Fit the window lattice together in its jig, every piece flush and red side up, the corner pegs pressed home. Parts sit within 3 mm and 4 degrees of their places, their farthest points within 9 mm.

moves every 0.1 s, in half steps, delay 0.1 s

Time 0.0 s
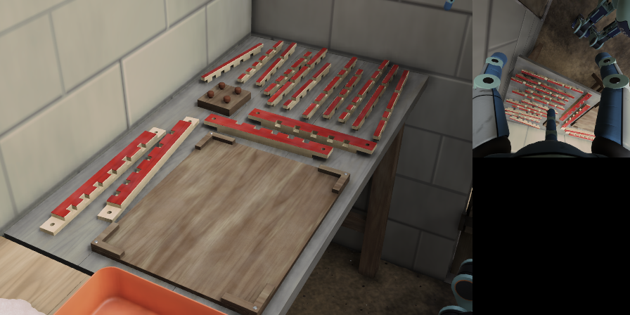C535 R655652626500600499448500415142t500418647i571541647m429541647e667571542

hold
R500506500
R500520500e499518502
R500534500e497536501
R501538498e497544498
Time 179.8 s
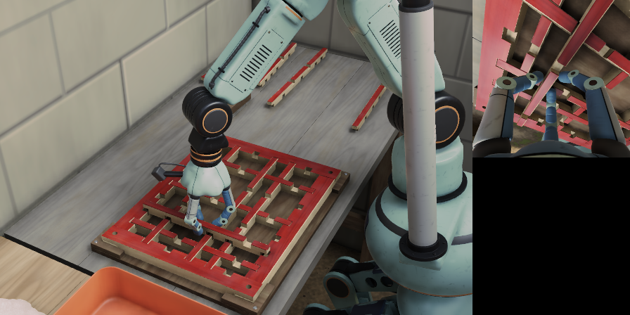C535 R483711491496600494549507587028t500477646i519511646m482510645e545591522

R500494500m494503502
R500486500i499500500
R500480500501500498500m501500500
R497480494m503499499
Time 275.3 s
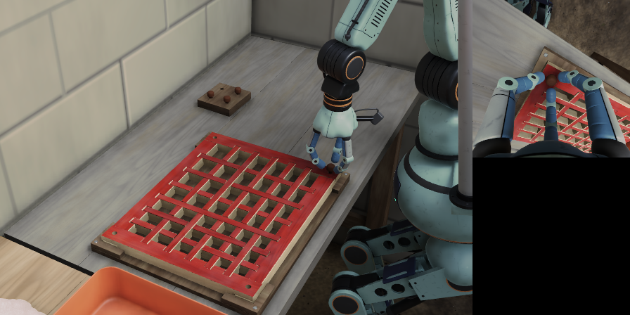C535 R553707537501600500451501413026t500479647i518511647m482510646e600579568

R500490500t500505500i495497499
Rt500505500i495497500m504498500
R500500500t500505500i495497500m504498500
Rt500505500i496498500m504498500
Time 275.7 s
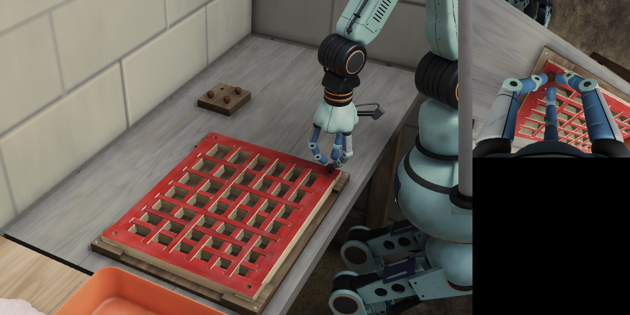C535 R553705537501600500451501413015t500485647i513507647m486508646e602578569

Rt500505500i495497500m504498500
Rt500505500i495497500m504498500
Rt500505500i495497500m504498500
Rt500504500i496498499m504497500
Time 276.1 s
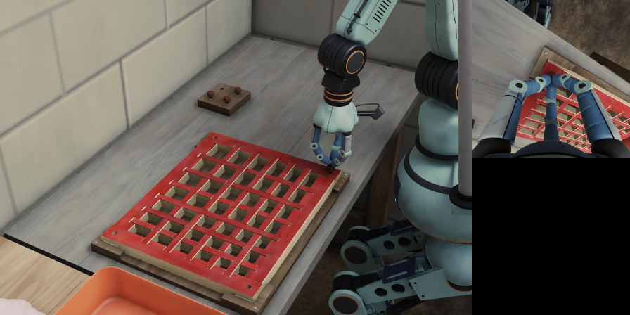C535 R553705537501600500451501413003t500492647i508504647m490506647e602578569

R500502500502500501500m504497500
R500504500t500502499m503498499
R500504500t500506497i493495496m505497497
R500506500
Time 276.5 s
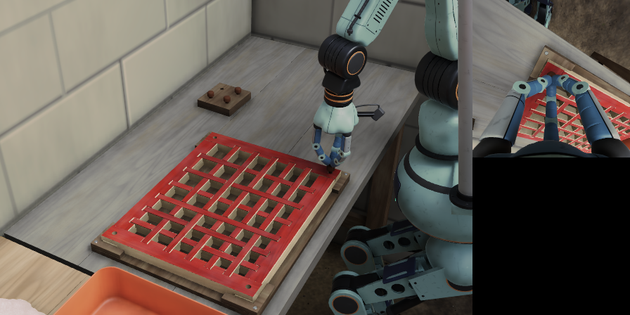C535 R553705537501600501451501413000t500493648i507504648m492504648e601578569

R500508500i493495496m505497497
R500510500
R500512500
R500514500
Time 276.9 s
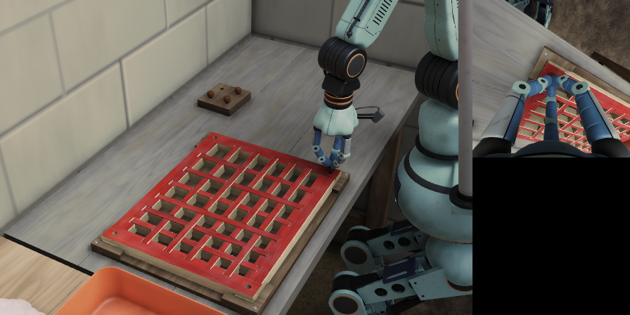C535 R553706536501600501451501413000t500494647i506504647m493504647e600578569

R499518502t500505497i494496497
R501520503i494497497
R501520503t500507496i490495495m508496495
R499518502t500509496i489494494m509495495
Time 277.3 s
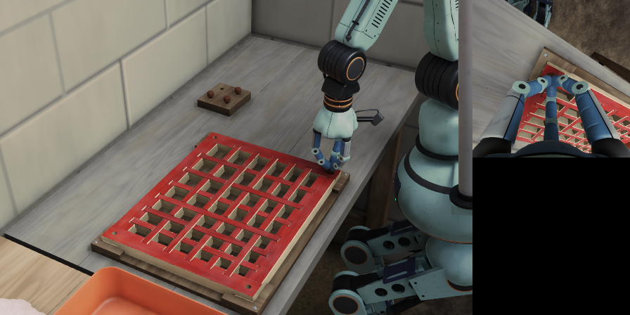C535 R553708536501600501451501413000t500493647i506504647m493504647e599579568

R499522502t500508497i490495496m507496496
R499524502
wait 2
R499516502
R499506502i491494495
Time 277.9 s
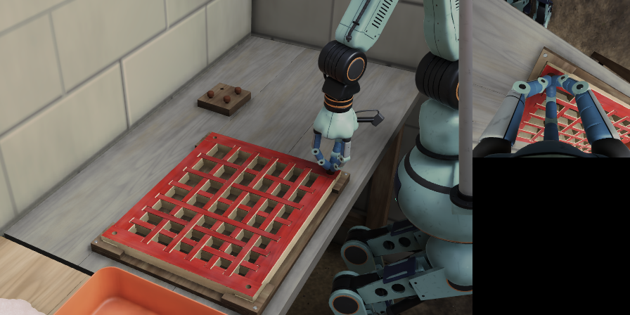C535 R553708536501600501451501413000t500494647i506504647m493504646e599579568

R499498502t500502498i496498497m502499498
R498488503t500491499i507503499m494504500
R488476516t500484499i514507499m488507500
R474470534t500485500m488507501
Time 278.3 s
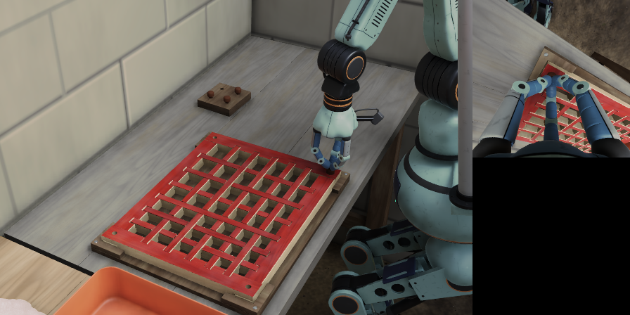C535 R553707537501600501451501413001t500492647i507504646m492505646e600579568

R455480555i510506501
R442492575
R433496586m498501500
R431498590
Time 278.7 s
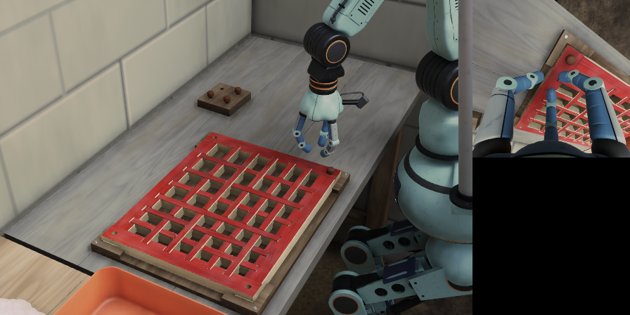C535 R545703548501600500451501413030t500477647i520511647m480511647e601578570

R431498590
R430498589
R431498587
R431500590
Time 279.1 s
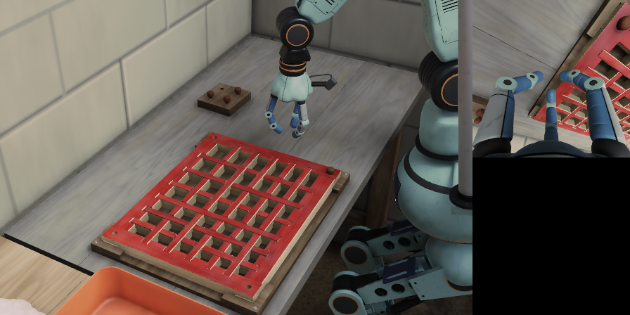C535 R530702567502600500451501413031t500477647i520512647m480512647e593580570

R431498590
R431498587
R432498588
R432500588
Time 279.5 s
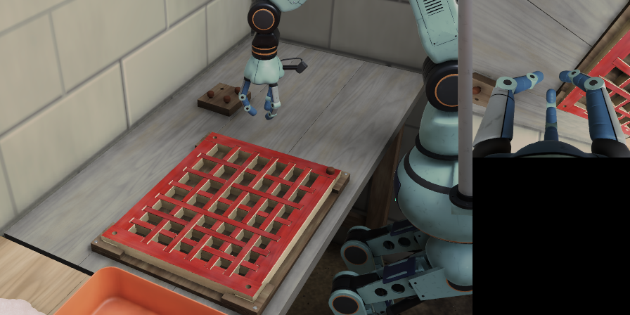C535 R516702586502600500451501413031t500477647i520512647m480512647e582585575

R432500588
R431498587
R431498587
R433500586
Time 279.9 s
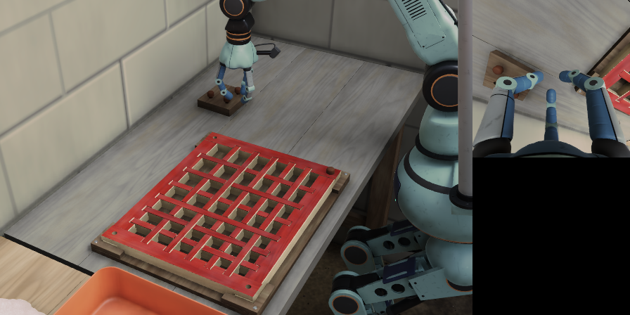C535 R501701606502600500451501413031t500477647i520512647m480512647e570593582

R439500580
R443502573
R458510554
R473520535
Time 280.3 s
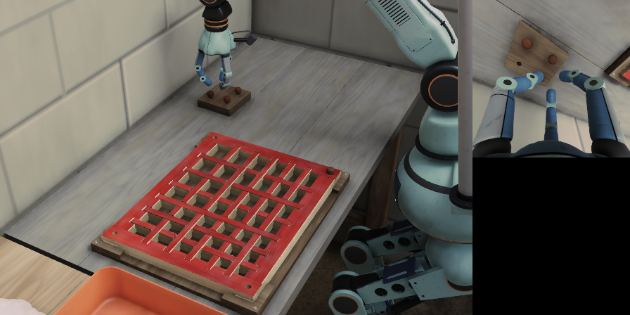C535 R489701622502600500451501413031t500477647i520512647m480512647e559604591

R487518515
R496512503
R500508500
hold
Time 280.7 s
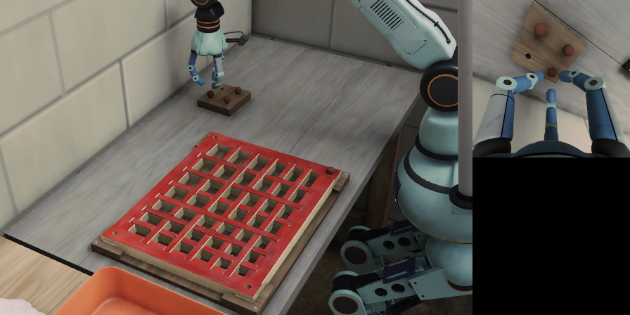C535 R484705628502600500451501413031t500477647i520512647m480512647e556609593

R500502500
hold
hold
R498512499
R498524499
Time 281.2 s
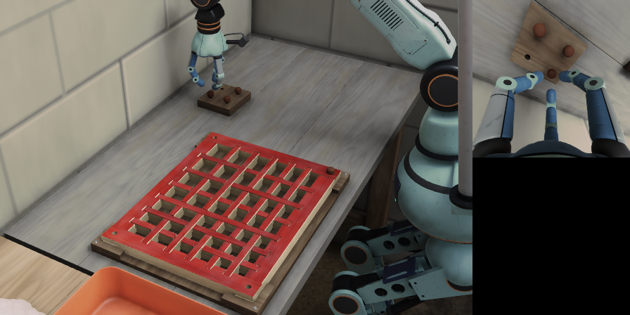C535 R484706628501600500451501413031t500477647i520512647m480512647e556609593

R499530497
R501530498
R500526500
R500518500
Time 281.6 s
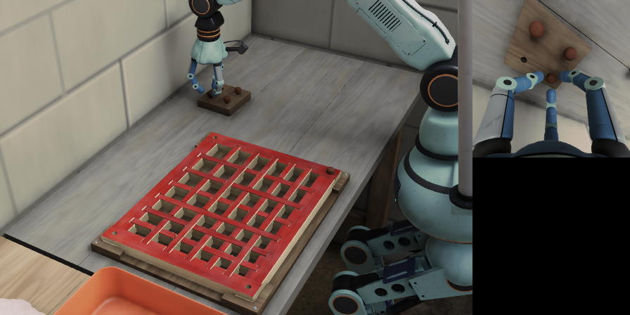C535 R484711628501600500451501413031t500477647i520512647m480512647e554611594

R500510500
hold
hold
hold
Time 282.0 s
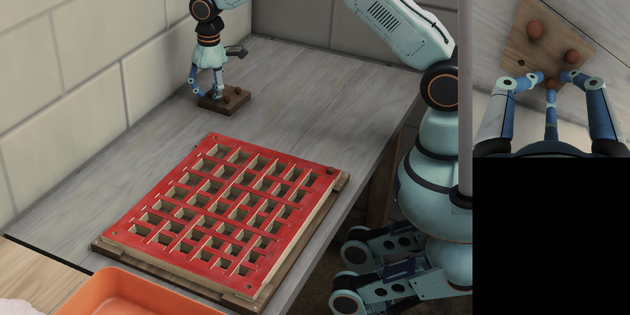C535 R484714628501600500451501413031t500477647i520512647m480512647e553612594

Rt500512500i489494500m511494500
hold
Rt500502499i497498499m503498499
Rt500506497i491495495m509495495
Rt500512493i484491490m516491490
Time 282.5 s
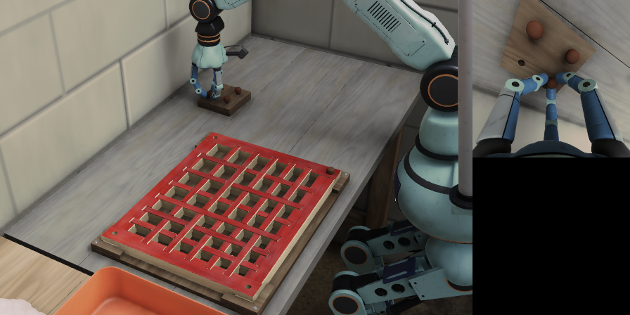C535 R484714628501600500451501413016t500485647i514508648m486508648e553612594

Rt500516492i481489488m519489488
Ri482490489m518490489
Rt500514493
hold
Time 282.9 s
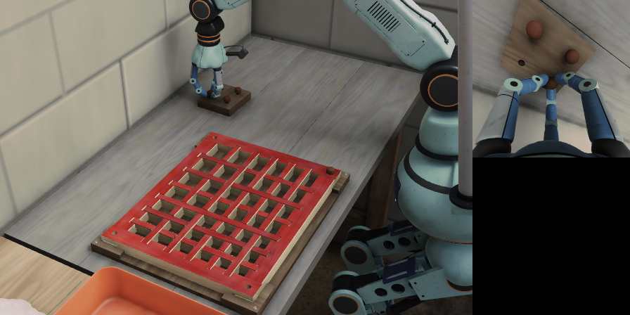C535 R484714628501600500451501413013t500486646i513507646m487507646e553612594

hold
R500494500
R500486500
R500478500
R500472500
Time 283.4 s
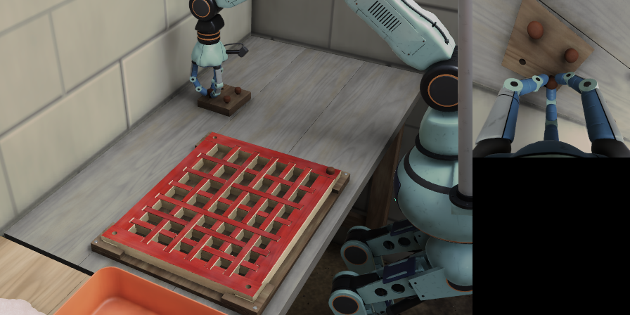C535 R484712628501600500451501413013t500486646i513508646m487508646e554611594

R500460500
R501446494500498500500
R502444467
R504452436500500500500
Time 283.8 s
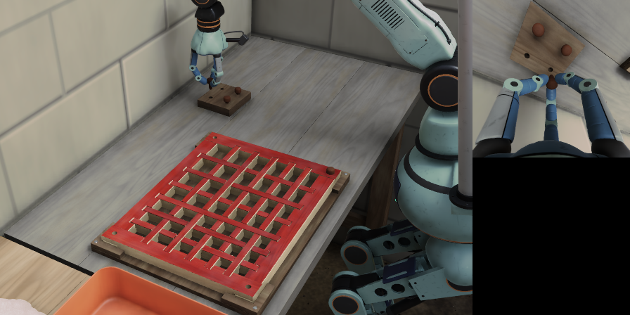C535 R484702627501600501451501413013t500486646i513508646m487507646e556608593

R508472413
R508490399
R509498395
R508500396
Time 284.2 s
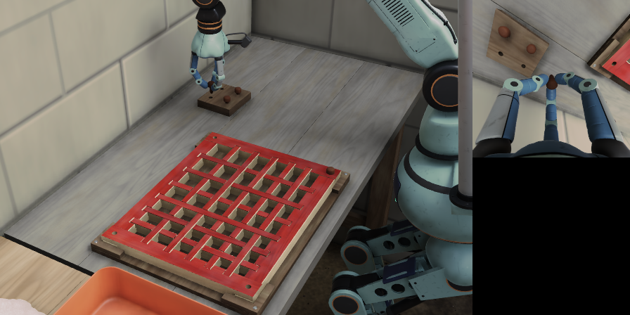C535 R485697607501600501451501413013t500486646i513508646m487507646e561601584

R508500396
R508502396
R508504404
R507508417
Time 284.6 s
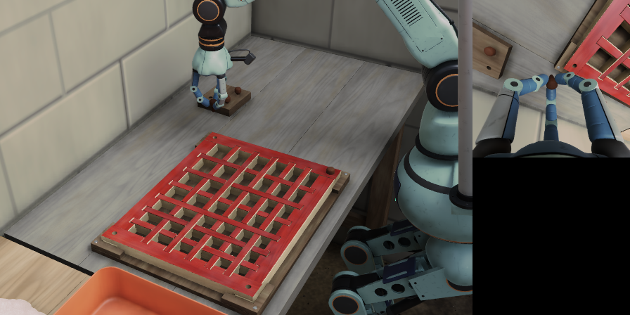C535 R487698585501600501451502413013t500486646i513508646m487507646e564596576

R504520443
R501528469
R500524488
R501514498i482489489
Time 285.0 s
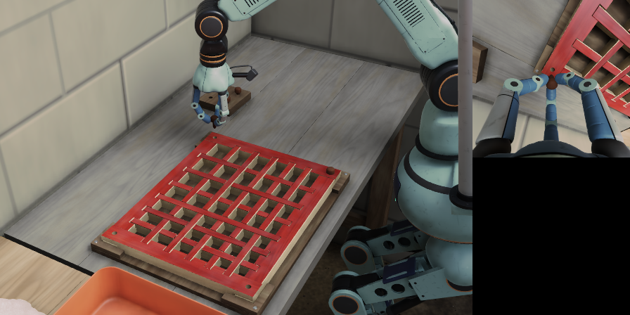C535 R487701574501600501451502413013t500486646i513508646m487507646e563596572

R500508500
R500506500
hold
hold
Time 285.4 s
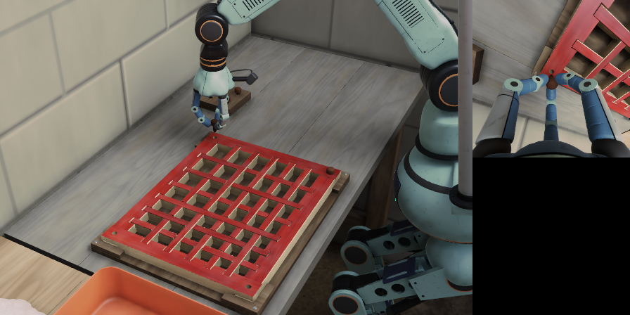C535 R487704574501600501451501413013t500486646i513508646m487507646e562597572

hold
R499502502
R500506500
R500510500
R498512499
R500512500
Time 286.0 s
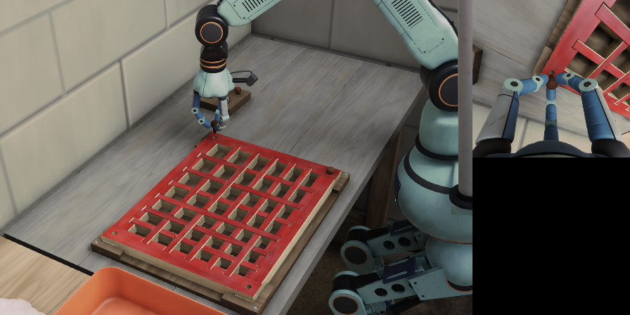C535 R487704574501600501451501413013t500486646i513508646m487507646e562597572

R500512500
R500510500
R500510500
R500512500
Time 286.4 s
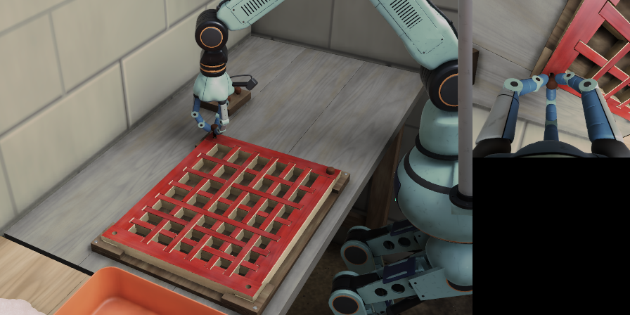C535 R487707574501600501451501413013t500486646i513508646m487507646e561598572

R500512500
R500510500i483488489m518491490
R500510500
R500510500
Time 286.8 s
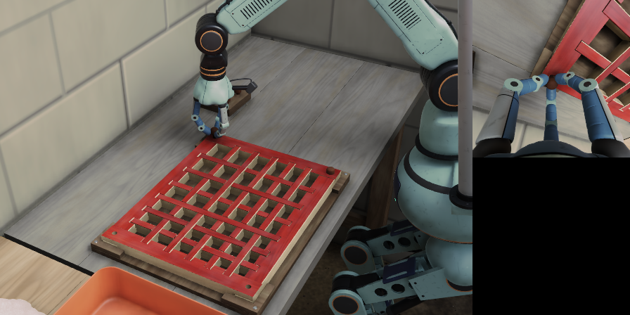C535 R487710574501600501451501413013t500486646i513508646m487507646e560599572

R500508500
R500506500
hold
hold
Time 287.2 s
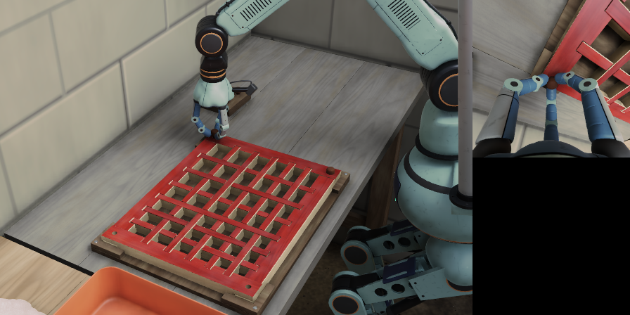C535 R487711574501600501451501413013t500486646i514507646m488507646e559600572

Rt500513494i483489490m516491491
Rt500506497i491495496m508496496
Rt500499500i500500501m500501500
Rt500498500i502501500m498501500
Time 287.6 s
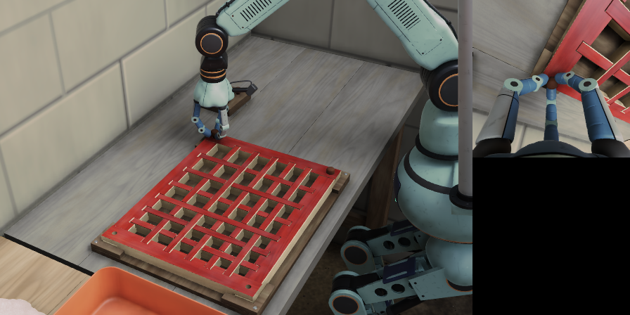C535 R487711574501600501451501413014t500486646i514507646m487508646e559600572

Rt500496500i503502500m496502500
Ri503502499
hold
Rt500498500m498501500
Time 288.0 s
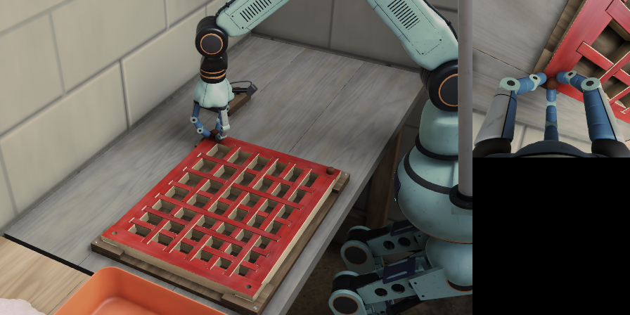C535 R487711574501600501451501413022t500482646i517509646m484510646e559600572

Rt500498500
R500496500t500498500
R500488500i501501500
R500482500m499500501
R500478500i500500501m500500501
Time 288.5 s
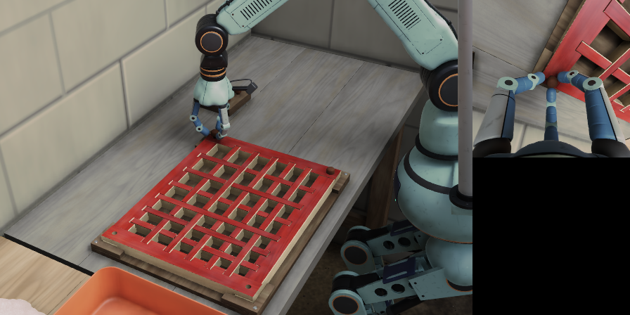C535 R487709574501600501451501413025t500479646i518510646m482510646e560599572

R500480500t500504500i497498500m504498500
R500482500m505497500
R500488500i495498500m505497500
Rt500504500i496498500m505497500
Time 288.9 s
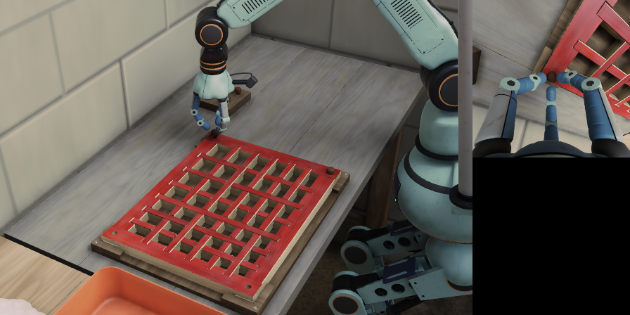C535 R487706574501600501451501413021t500482646i517509646m485509647e561598572

Ri496498501m505497500
Rt500504501i496498500m505497500
Rt500504501i495497500m505497500
Rt500504500i495497499m505497499
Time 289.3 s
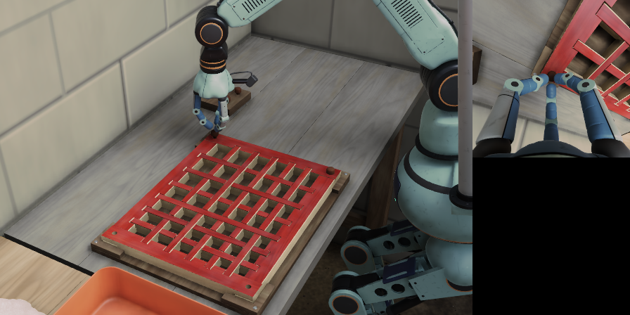C535 R487705574501600501451501413010t500486646i512507647m490506647e562598572

Rt500506500i495497500m505497500
Rt500506500i495497500m504498500
Rt500505500i495497500
R500502500t500504498i495497497m506497497
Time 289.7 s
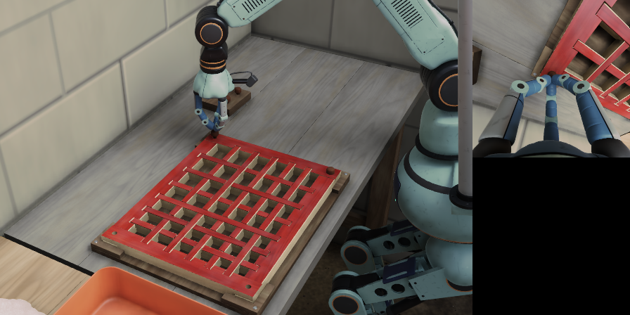C535 R487705574501600501451501413000t500492648i508504648m494504648e562598572

R500504500t500506497i493496496m507496496
R500506500
R500506500m507496496
R500508500
